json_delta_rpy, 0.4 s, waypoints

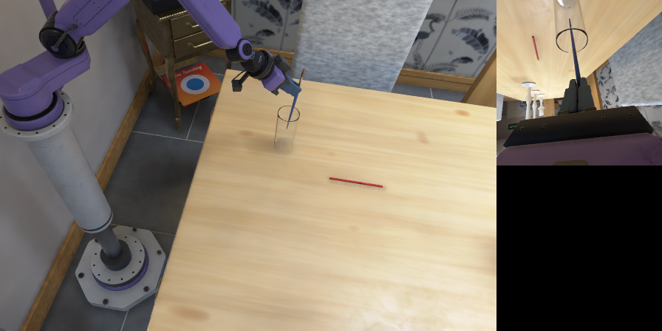R 600 228 963, 65 32 -69, -44 90 0, 7. Camera 576 -567 1670, -6 59 -80, 99 16 4

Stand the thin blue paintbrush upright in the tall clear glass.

{"arm": {"position": {"x": -0.8, "y": -0.1, "z": -57.4}, "rotation": {"roll": -0.1, "pitch": -0.1, "yaw": 0.0}, "grip": 0.00}}
